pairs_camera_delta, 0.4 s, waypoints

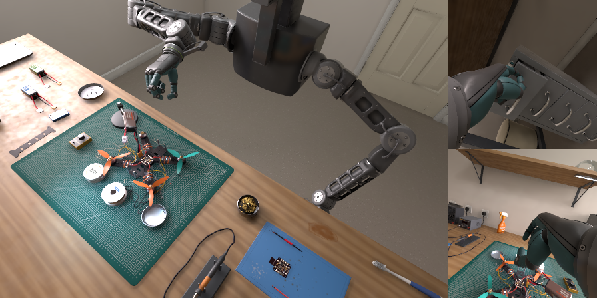R -170 -138 718, 0 98 21, -50 19 -84, 10, tips 18 29 107, 18 65 108, 6 44 74, -10 40 66. L 347 421 1023, 4 95 31, 60 -27 75, 0, tips 33 -78 95, 28 -110 121, 5 -41 64, -10 -37 59. Base. Camera 1596, 5 -62 -78

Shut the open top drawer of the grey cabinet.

R: position x=+0 y=+1 z=+0 grip=-1 thumb thumb_x=+0 thumb_y=+0 thumb_z=+0 index index_x=+0 index_y=+0 index_z=+0 middle middle_x=+0 middle_y=+0 middle_z=+0 ring ring_x=+0 ring_y=+0 ring_z=+0 | L: position x=-21 y=+19 z=-16 rotation rx=-1.4 ry=-2.6 rz=-2.2 thumb thumb_x=+0 thumb_y=+0 thumb_z=+0 index index_x=+0 index_y=-5 index_z=-2 middle middle_x=+0 middle_y=+0 middle_z=+0 ring ring_x=+0 ring_y=+0 ring_z=+0
